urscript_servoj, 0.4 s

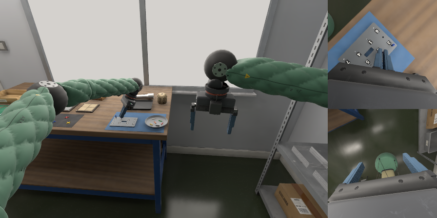R joints 96 36 -82 118 -81 98 -98, 640 -49 230, 0 0 -100, 0 -100 0, 110. L joints 94 30 -112 52 89 -102 148, 975 442 31, -31 39 -86, 79 62 0, 4. Torso joints 617. Camera 156 18 552, 86 17 -47, 19 -98 0
servoj([1.6769, 0.6355, -1.4267, 2.0561, -1.4066, 1.7133, -1.7042]) # right
rq_move(0) # right
servoj([1.6320, 0.5281, -1.9483, 0.9031, 1.5496, -1.7719, 2.5769]) # left
rq_move(245) # left
set_torso([0.617])

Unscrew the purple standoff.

servoj([1.6324, 0.5285, -1.9479, 0.9027, 1.5502, -1.7731, 2.5754]) # left
rq_move(210) # left
